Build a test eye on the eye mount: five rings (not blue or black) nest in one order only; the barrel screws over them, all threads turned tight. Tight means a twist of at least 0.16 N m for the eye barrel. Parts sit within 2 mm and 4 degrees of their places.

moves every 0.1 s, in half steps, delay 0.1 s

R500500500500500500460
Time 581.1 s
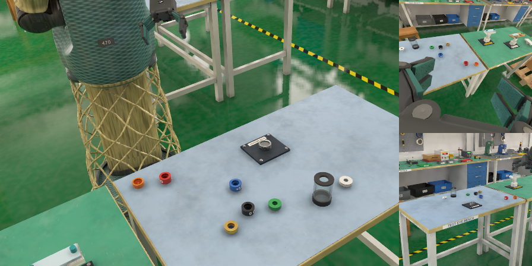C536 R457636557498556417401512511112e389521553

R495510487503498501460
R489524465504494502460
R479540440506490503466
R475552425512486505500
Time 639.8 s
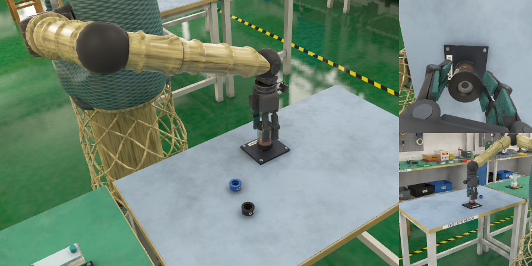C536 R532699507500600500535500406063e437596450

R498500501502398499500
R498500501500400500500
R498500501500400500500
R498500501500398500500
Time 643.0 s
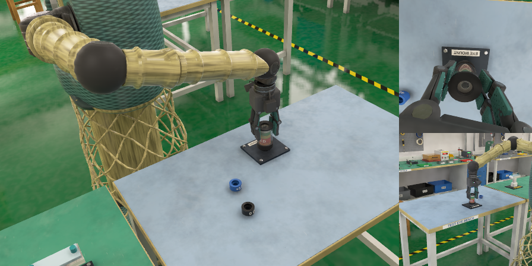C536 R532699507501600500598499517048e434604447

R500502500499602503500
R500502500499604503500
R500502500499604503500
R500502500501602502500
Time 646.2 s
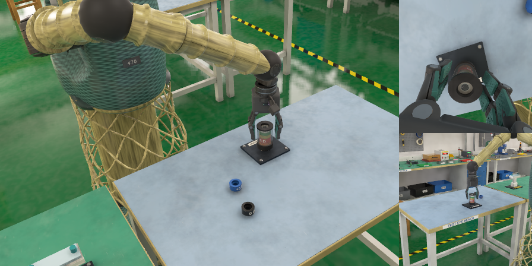C536 R532699506499600500400499498063e440581458

R501500502502398499500
R500500500500398500500
R499500503500398500500
R502500503502398499500
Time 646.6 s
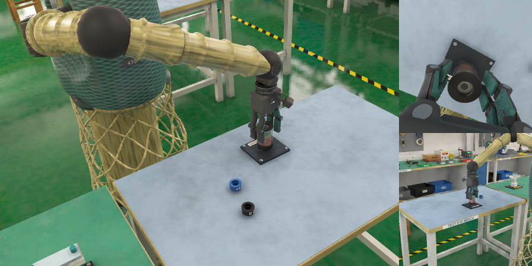C536 R532699506499600500431500428063e439589454

R501502502502400499500
R501502502499400498500
R499498503499398498500
R498500504500398500500
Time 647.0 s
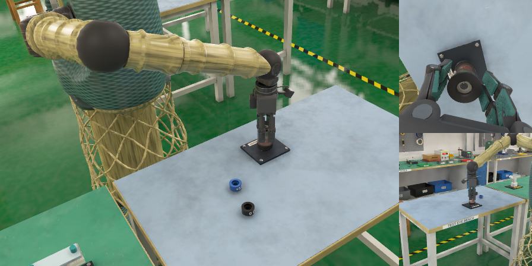C536 R532699507500600500502500400063e437595451

R499500503500398500500
R499500503502398499500
R498500501500398500500
R497500499500398500500
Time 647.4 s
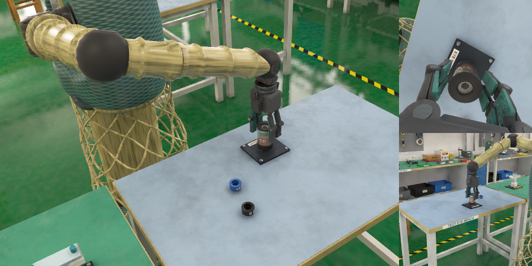C536 R532699507500600500572500431063e436600449

R498500501500398500500
R498500501500400500500
R499500498500398500500
R499500498500398500500
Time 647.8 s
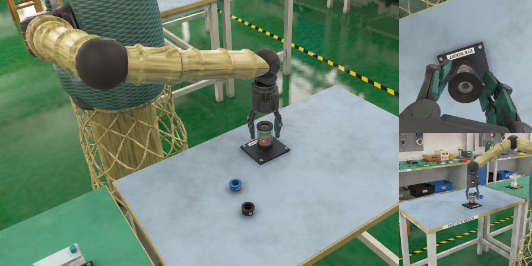C536 R531699507500600500600500502063e435603448

R498500501500398500500
R498500501502398499500
R499500498502400499500e493522492
R499500498500398500500
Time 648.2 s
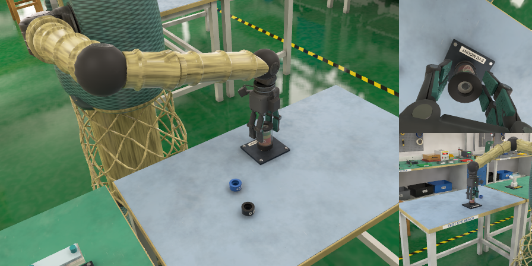C536 R531699507500600500569500572063e434607446

R501500497500400500500
R502500499500402500500
R500500500500430500500
R499500498500470500500
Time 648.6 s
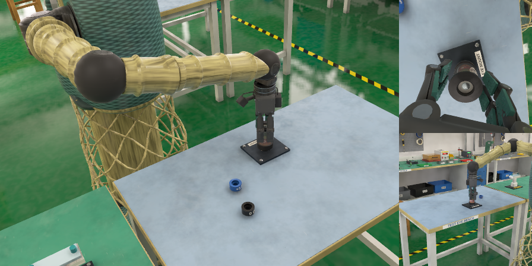C536 R531699507500600500499500600063e433610445

hold
hold
R501500502500500500478
hold
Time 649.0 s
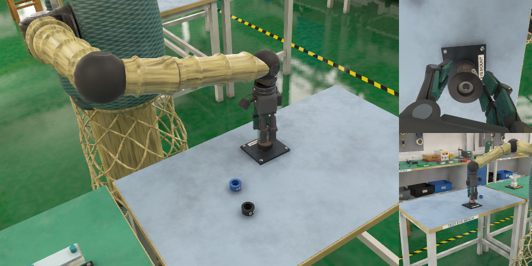C536 R531699506500600500486500599063e433610445

hold
hold
hold
R500500500500526500493
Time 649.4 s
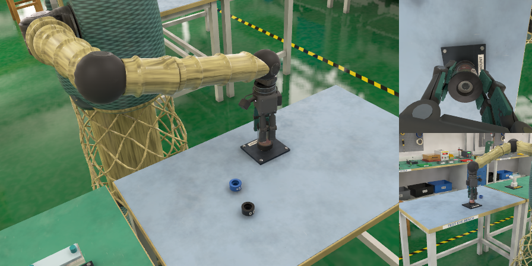C536 R531699506500600500485500599048e433610445

R498500501500566500504
R498500501498592501500
R499500503498600501500e505492504
R499500503498602501500
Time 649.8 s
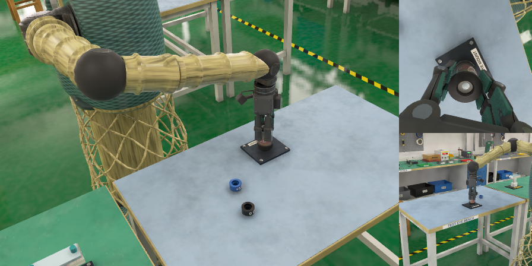C536 R531699507500600500537500593048e433608446

R499500503498602501500
R501500502498602501500
R501500502499602503500
R501500502499602503500
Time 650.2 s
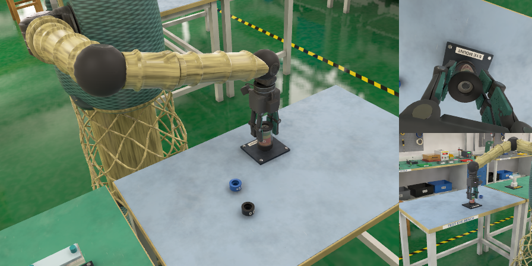C536 R531699507501600500592499539048e434606446

R501500502499602503500
R501500502499602503500
R501500502499602503500
R501500502499602503500
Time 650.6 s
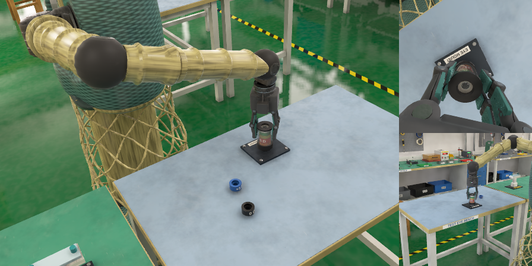C536 R532699507501600500593499463048e435602448

R503500501499600503500
R502500499501602502500
R502500499501604502500
R502500499501602502500
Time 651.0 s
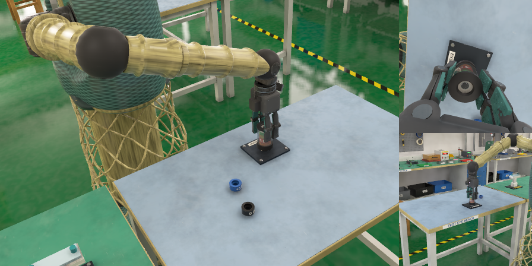C536 R532699507500600499539499408048e437597450

R502500499501602502500
R502500499501602502500
R502500499500602500500
R501500497500602500500
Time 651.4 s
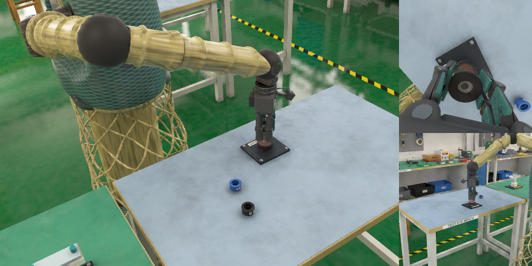C536 R532699507500600500463499407048e438592452

R501500497500602500500
R501500497500602500500
R501500497500602500500
R499500498500602500500
